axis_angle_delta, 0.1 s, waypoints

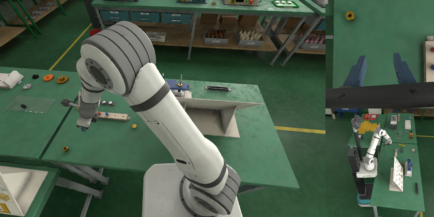R 370 518 144, 3 45 -89, 100 -6 1, 45. Base. Head -2 53. Camera -3 148 764, 60 -2 -80, -4 -100 0

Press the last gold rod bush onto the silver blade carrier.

position: -2.6 5.9 -1.9; rotation: 0.09 0.00 1.00 6.0
base: 0.0 0.0 0.0
head: 0.9 0.1
